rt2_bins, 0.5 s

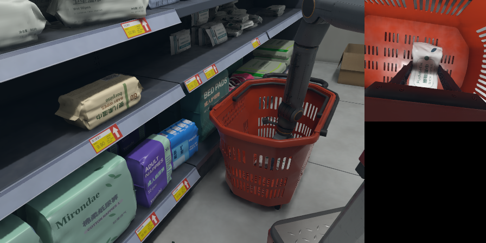R 713 17 65, 12 11 -99, 69 -72 0, 79. Camera -264 595 879, 87 -15 -48, -20 -98 -6

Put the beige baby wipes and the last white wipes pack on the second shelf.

0 128 130 158 128 128 128 105
